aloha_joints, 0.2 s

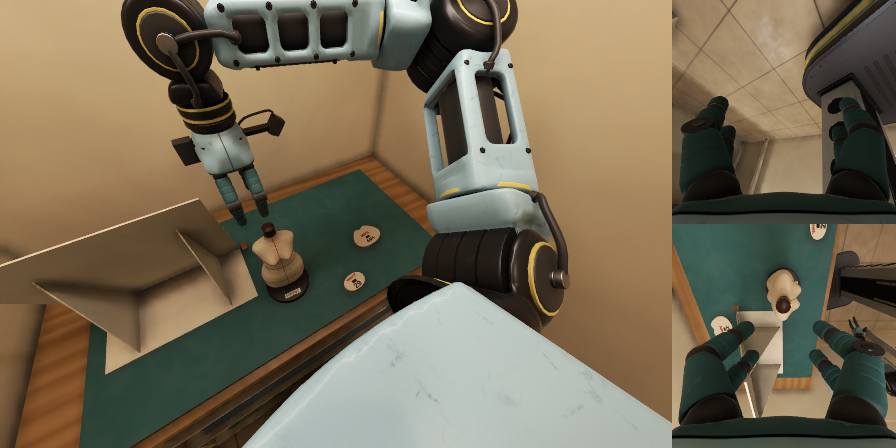R joints 132 42 -110 108 -58 90 75, 410 -144 1209, 0 1 -100, -97 25 1, 60, tips 19 -38 131, 19 38 131, -19 38 131, -19 -38 131. L joints -7 19 -82 21 -83 21 -64, -79 289 505, -42 -12 -90, 62 -76 -19, 112, tips 19 66 131, 19 -66 131, -19 -66 131, -19 66 131. Torso joints 784. Base. Head -46 50. Camera 105 -55 1480, 44 -46 -77, -72 -70 0
[-0.127, 0.327, -1.424, 0.361, -1.443, 0.371, -1.109, 1.00, 0.019, 0.066, 0.131, 0.019, -0.066, 0.131, -0.019, -0.066, 0.131, -0.019, 0.066, 0.131, 2.303, 0.736, -1.916, 1.892, -1.011, 1.569, 1.316, 0.54, 0.019, -0.038, 0.131, 0.019, 0.038, 0.131, -0.019, 0.038, 0.131, -0.019, -0.038, 0.131, 0.784, 0.000, 0.000, 0.000, -0.797, 0.880]

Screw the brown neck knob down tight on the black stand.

[-0.127, 0.330, -1.427, 0.366, -1.446, 0.370, -1.102, 1.00, 0.019, 0.066, 0.131, 0.019, -0.066, 0.131, -0.019, -0.066, 0.131, -0.019, 0.066, 0.131, 2.315, 0.729, -1.911, 1.874, -0.996, 1.586, 1.309, 0.54, 0.019, -0.038, 0.131, 0.019, 0.038, 0.131, -0.019, 0.038, 0.131, -0.019, -0.038, 0.131, 0.784, 0.000, 0.000, 0.000, -0.797, 0.880]
